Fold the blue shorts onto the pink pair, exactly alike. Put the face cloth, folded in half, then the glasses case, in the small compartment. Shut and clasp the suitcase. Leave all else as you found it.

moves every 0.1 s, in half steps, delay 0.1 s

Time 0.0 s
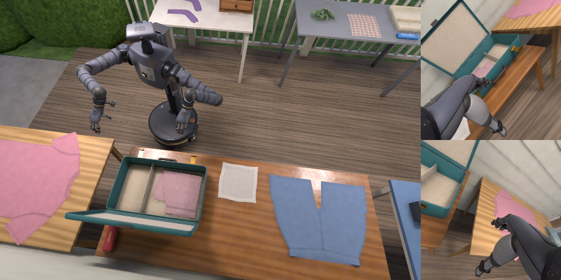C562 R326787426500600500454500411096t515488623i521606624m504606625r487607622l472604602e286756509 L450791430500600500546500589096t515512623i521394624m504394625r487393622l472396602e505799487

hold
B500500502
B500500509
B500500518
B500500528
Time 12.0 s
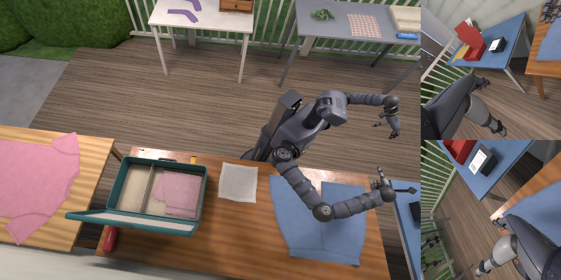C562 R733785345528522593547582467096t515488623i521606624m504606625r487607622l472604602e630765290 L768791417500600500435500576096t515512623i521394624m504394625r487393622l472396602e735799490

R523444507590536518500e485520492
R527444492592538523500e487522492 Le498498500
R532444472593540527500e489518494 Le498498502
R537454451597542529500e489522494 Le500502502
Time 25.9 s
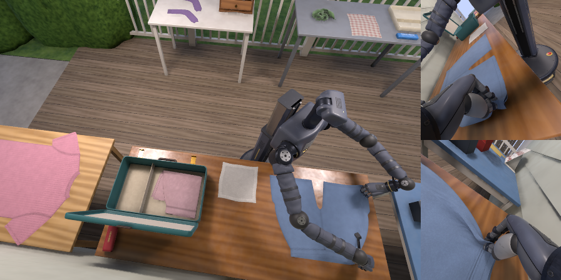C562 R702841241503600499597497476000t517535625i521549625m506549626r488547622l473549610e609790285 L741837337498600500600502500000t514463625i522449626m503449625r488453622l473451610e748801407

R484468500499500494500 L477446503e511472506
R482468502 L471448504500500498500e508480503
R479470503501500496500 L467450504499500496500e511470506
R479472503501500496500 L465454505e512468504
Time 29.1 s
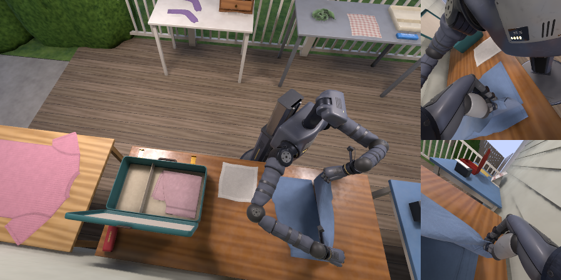C562 R656817246524597497594476476000t517535624i521550625m506549627r488547622l473549610e553782292 L663796346514599498599486500000t514463625i522449626m503449625r488453622l473451610e740777384

hold
hold
hold
hold
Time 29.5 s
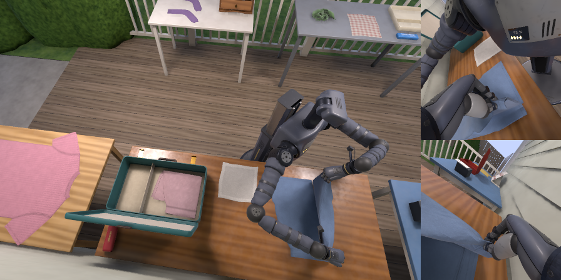C562 R655817246524597497594476476000t517535624i521550625m506549627r488547622l473549610e553782292 L663796346514599498599486500000t514463625i522449626m503449625r488453622l473451610e740777384

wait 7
R502500500 B500500500
R506500499 L502500498 B499500499
R506500497 L505500497 B498500497
R509498495 L507500495 B496500495
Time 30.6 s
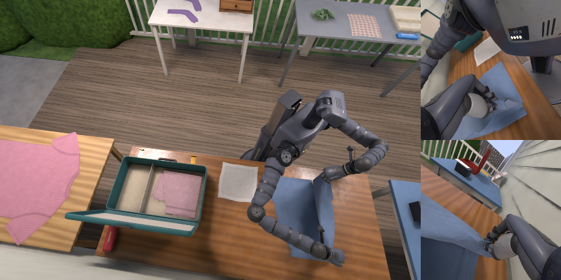C562 R656817246524597497594476476000t517535624i521550625m506549627r488547622l473549610e553782292 L663796346514599498599486500000t514463625i522449626m503449625r488453622l473451610e740777384

R511498491 L509498493 B494500492
R518498488500498500500 L514498490500498500500 B492500489
R520498487 L516500488 B490500487
R526498485e526498487 L518500486500498500500 B489500486
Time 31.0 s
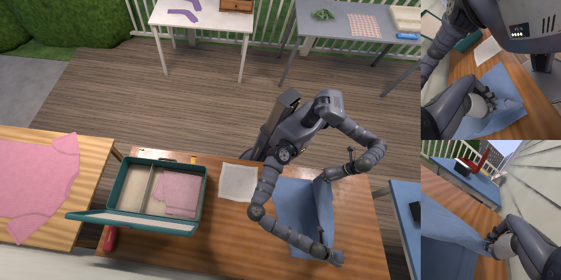C562 R655817246524597497594476476000t517535624i521550625m506549627r488547622l473549610e553783293 L663796346514599498599486499000t514463625i522449626m503449625r488453622l473451610e738778385

R532498484498498500500 L522498485500496500500 B488500484
R539498483498496500500 L526498485500496498500 B486500482
R543500484500496500500 L528500484500496498500e509492509 B485501481
R545498482500496498500 L530500484500496500500 B484501478
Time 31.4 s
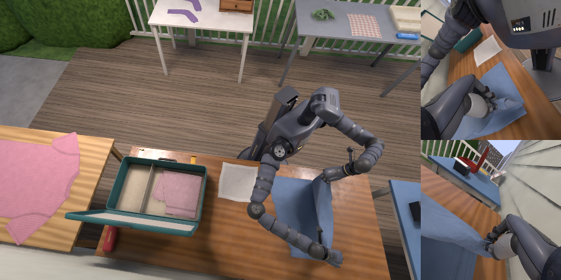C562 R653817245524597497594476475000t517535624i521550625m506549627r488547622l473549610e554784296 L662796345515599498599485498000t514463625i522449626m503449625r488453622l473451610e735778387

R545498480500496500500 L531498482500496500500 B484501478
R551500481498494500500 L533500482500494500500 B484501479
R557498482498494500500 L534500485500494500500 B484501479
R559500482500494500500 L536500485500494500500 B484501480
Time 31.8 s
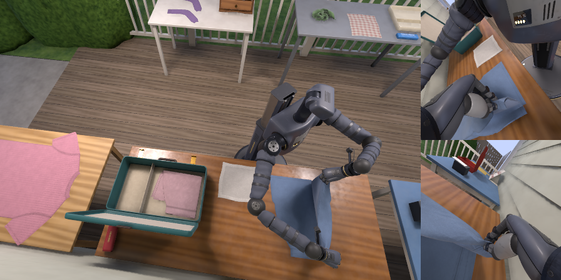C562 R650817245524597496593476474000t517535624i521550625m506549627r488547622l473549610e555786300 L661796344514599498599486497000t514463625i522449626m503449625r488453622l473451610e731777389

R559498484500494500500 L536498487500494500500 B484501480
R557498484498494500500 L534500486500494500500 B484501481
R554500485498494500500 L534500488500494500500 B485501483
R552500487498494500500 L532500490500494500500 B487501484
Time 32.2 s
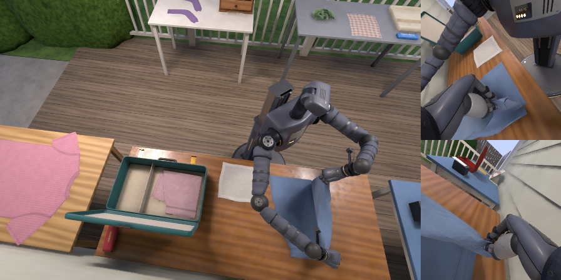C562 R650817245524597496593476473000t517535624i521550625m506549627r488547622l473549610e560786306 L661796344514599498599486497000t514463625i522449626m503449625r488453622l473451610e728778391

R550498489500494500500 L532498490500494498500 B488501486
R548500490500496500500 L529500492500494498500 B489501488
R545498492498496500500 L525500495498494500500 B490501491
R539498495498496500500 L523498497 B492501493
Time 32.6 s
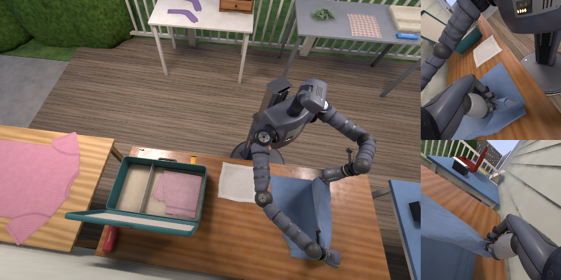C562 R651817245524597496593476473000t517535624i521549625m506549627r488547622l473549610e566785311 L661796345515599498599485497000t514463625i522449626m503449625r488453622l473451610e726778393

R534500499500496500500 L520498499500496500500 B494501495
R527500498500496500500 L516500500 B496501497
R520500499 L510502501500496500500
R516500502500498500500 L508500503
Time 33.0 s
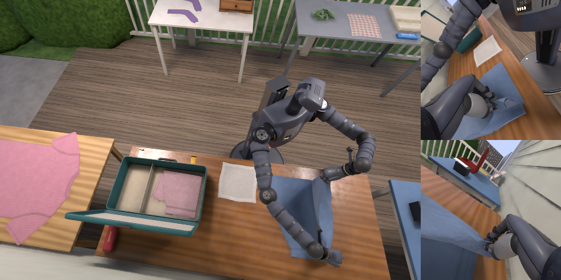C562 R653817246524597496594476475000t517535624i521550625m506549627r488547622l473549610e572784314 L662796346515599498599485498000t514463625i522449626m503449625r488453622l473451610e725778396

R512500504
L504500503
R500498500
hold
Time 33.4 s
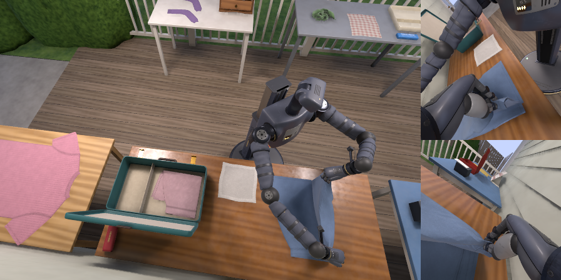C562 R656817246524597497594476476000t517535624i521550625m506549627r488547622l473549610e574783314 L664796346514599498599485500000t514463625i522449626m503449625r488453622l473451610e726778397

hold
R498500500 L498498500
hold
hold
hold
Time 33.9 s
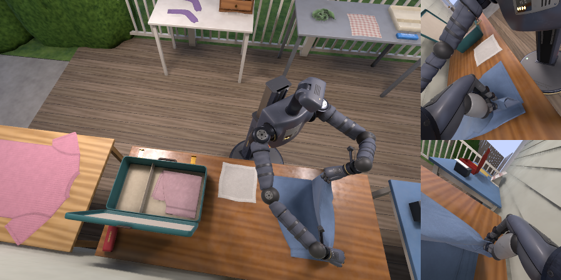C562 R656817246524597497594476476000t517535624i521550625m506549627r488547622l473549610e574783314 L663796346515599498599485500000t514463625i522449626m503449625r488453622l473451610e726778397

B500500500
hold
R498500502 L496500501
R492500503 L488500502
R482500502500500498500 L477502505500500498500
R473500502 L465504507
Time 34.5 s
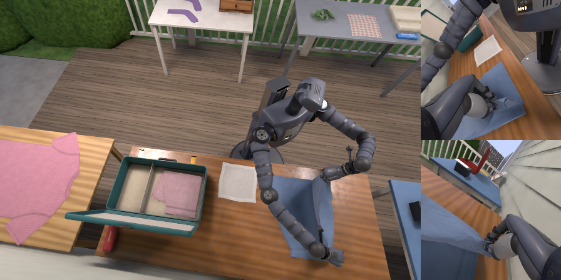C562 R654817246524597497594476476000t517535624i521550625m506549627r488547622l473549610e573784314 L662796346515599498599485500000t514463625i522449626m503449625r488453622l473451610e726778397

R467500504499500496500 L455506508500500498500
R465502505 L449508507500500498500
R463504505501500496500 L449510507498500498500
R465504505501498496500 L448514509498500498500
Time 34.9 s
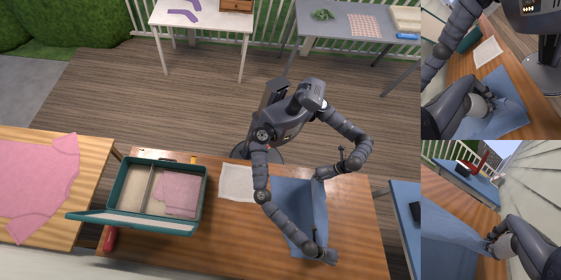C562 R647818247527596496593473476000t517535624i521550625m506549627r488547622l473549610e565786314 L652798348516599498599484500000t514463625i522449626m503449625r488453622l473451610e722778393

R467508506 L449516507500500498500
R469508504499500496500 L449518507500500498500
R469512504 L449520507500500498500
R469514504501500496500 L449522507498500498500
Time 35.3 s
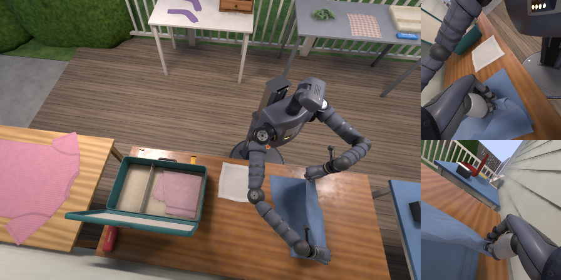C562 R640819248530595496592470476000t517535624i521550625m506549627r488547622l473549610e557789315 L641802349518598498598482500000t514463625i522449626m503449625r488453622l473451610e717779388

R469514504501500496500 L453524508499500496500
R471514504 L455526506
R471516504499500496500 L453528506500500498500
R473518504 L455530506500500498500
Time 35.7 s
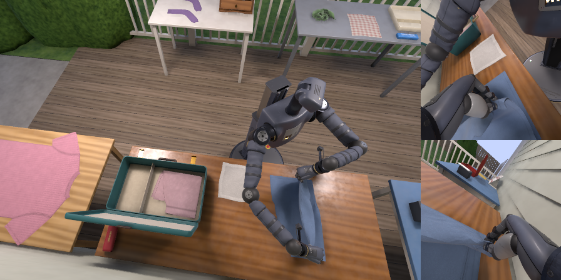C562 R634823249532595496592468476000t517535624i521550625m506549627r488547622l473549610e550792317 L630807350521598497598479500000t514463625i522449626m503449625r488453622l473451610e711781383

R471520504501500496500 L457532506498500498500
R473520504501498496500 L459534506498500498500
R475520503499500496500 L461538507500500498500e474508486
R477522503499500496500 L463540505500500498500
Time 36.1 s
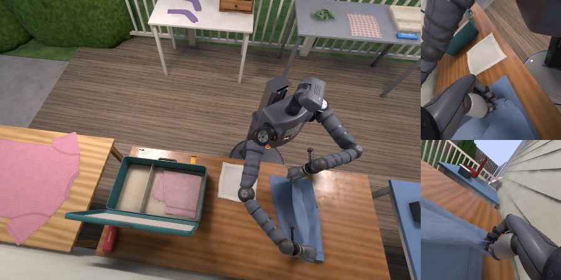C562 R628827250535594495591465477000t517535624i521550625m506549627r488547622l473549610e545796319 L621815352523597497597477500000t514463625i522449626m503449625r488453622l473451610e704783379

R477524503501500496500 L465540505499500496500
R480524501501500496500 L467542506
R482526502499500496500e485508508 L471544504498500498500
R484528502499500496500 L473548502498500498500e481500491
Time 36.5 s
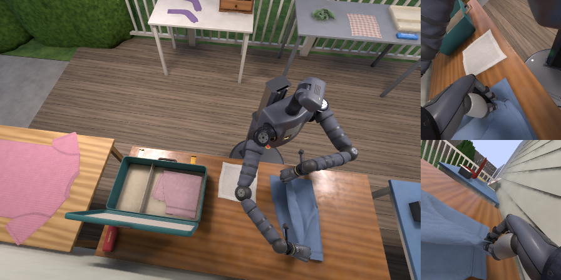C562 R624832250538592495590462477000t517535624i521550625m506549627r488547622l473549610e541799321 L614824353525597497597475500000t514463625i522449626m503449625r488453622l473451610e699786377

R485528504501500496500 L477548503501500496500e487492492
R488528502501500496500 L481548504e485502494
R490528501499500496500 L486550502498500498500
R494526501499500496500 L490548503498500498500
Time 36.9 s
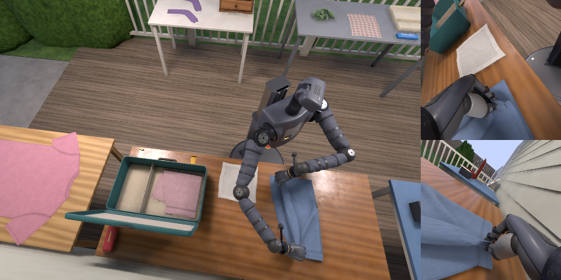C562 R621838250541591495588459477000t517535624i521550625m506550627r488547622l473549610e539801323 L609834353527596497596473500000t514463625i522449626m503449625r488453622l473451610e695786375

R496524501 L494542501
R498520502500500498500 L496532501500500498500
R500514500 L498524502e494522503
R500508500500500498500 L500512500e497518504
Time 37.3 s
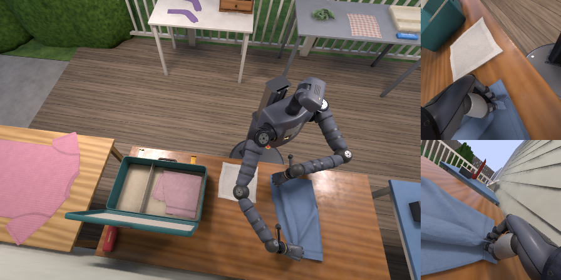C562 R620843251543590494587457477000t517535624i521550625m506549627r488547622l473549610e539805324 L608843354529596497596471500000t514463625i522449626m503449625r488453622l473451610e693791375

Le500508502
Lm502510495
hold
R502504500500500502500t503535484i497479490m499488493r500501500l499501500 Lt505464481i497520490m502509495r500499500l499500500
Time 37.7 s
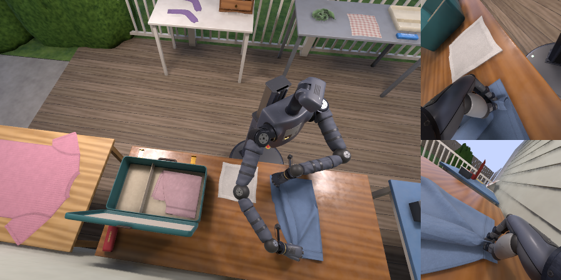C562 R620843250543590494587457477000t517535624i521550625m506549627r488547622l473549610e539805324 L608844354529596497596471500000t514463625i522449626m504449625r488453622l473451610e692793376

R500502502501500506500t501521492i499492496m498499497r499508501l499505500 L498502500499500504500t503479491i499505498m500500498r499492500l498492501
R498500502502500512500t499498499i500512500m498513499r499524502l498519501 L496500499501500508500t501503498i499488500m499485500r499481502l498483501
R498500500502500514500t499484500i499522501m500520499r499523500l499525500 L498500500503500510500t500518500i499481500m499480501r499475500l500476500
R498498500502500512500t499481500i499524499m501518499r501516499l500518500 L498500500502500512500t500523501i499478498m500483500r500481500l501483499
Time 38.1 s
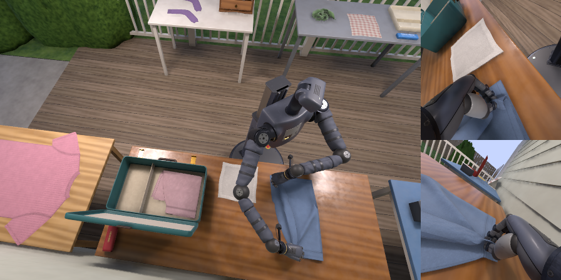C562 R619844251538592495590462476005t516536624i522555626m504556626r486562624l471560610e539804324 L607844353525597497597474500004t515461623i521443626m504441625r487441623l471440611e693794376

R496496501502500512500t499483500m501515499r501508498 L496498501500500512500t500518501i500484499m500488500r501490498
R496496501500500514500t499494500i500506499m500508500r501505499l502506499 L496498501501500510500t500506500i500494500m500495500r501495499l501494499
R496498501500500514500 L496498501501500510500
R496498499502500512500t500501500 L496500501501500510500i500501500
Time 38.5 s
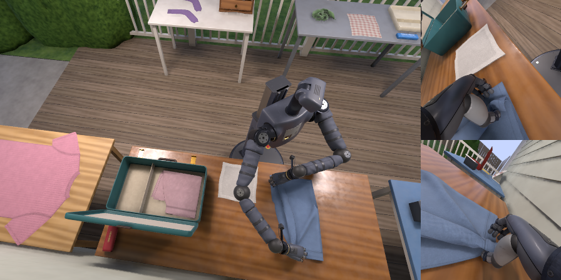C562 R618843251528596496593472476042t515518624i521575625m504574625r488574622l472575609e540801322 L606844354517598498598483500041t515481624i521425625m504426625r487426621l472425609e695797378

R496498499502500512500l500501500 L496500501501500510500
R496496499500500512500 L496500499503500510500
R496498501500500514500 L496498501503500510500
R496498501502500514500 L496498501501500510500
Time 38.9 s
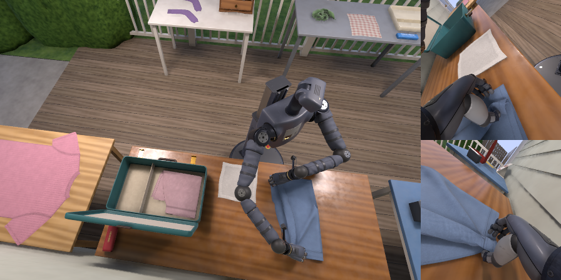C562 R617843251519598497595481476041t515519624i521575625m504575625r488575622l472577609e541798321 L605844354510600499600490500041t515481624i521426625m504425626r487425621l472423609e697800380

R498498502502500512500 L496498501500500512500
R494498501501500510500 L494500501501500510500
R486500502501500506500 L488502502
R473498502 L477500503
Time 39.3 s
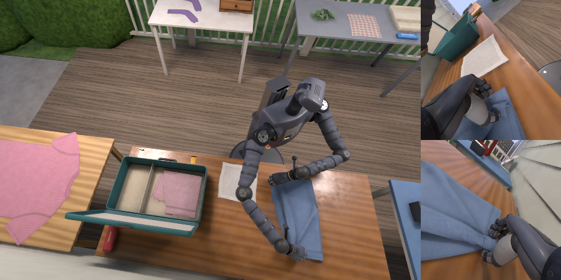C562 R615843251510599498596489476041t515519624i521575625m504575625r488575622l472577609e542796320 L603843354502600499600498499041t515481624i521426625m504426626r487425621l472423609e699803382

R463498505 L467500504
R459500506 L463500505
R459502506 L463500505
R463496507500500502500 L465496503
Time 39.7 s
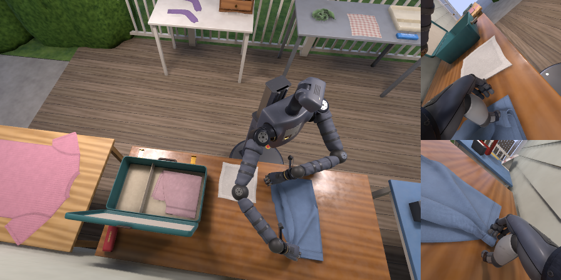C562 R607843252510599498596490475041t515519624i521575625m504575625r488575622l472577609e537795321 L596843355502600500600498499041t515481624i521426625m504426626r487425621l472423609e694803380

R469482508501500510500m500499500 L467482502502500502500
R475470509502500514500e484468498 L472468498501498504500
R484460512502504512500e484468498 L483458494499494504500e494462483
R488456515503508508500 L493456491500488502500e505440480
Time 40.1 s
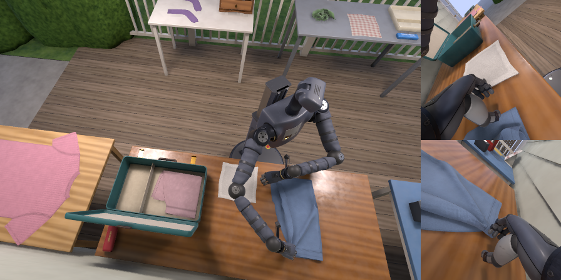C562 R601839254503600499597497475041t515519624i521575625m504574625r488575622l472577609e532792323 L590839355501600500600499501041t515481624i521426625m504425626r487425621l472423609e688802377

R492458515501510504500 L497456490500484500500e508436483
R492458515500512502500 L500458488500482500500e510446489
R493458519500514500500 L502458488500482502500e507456493
R493456519500514500500 L504458486500482500500e507462495
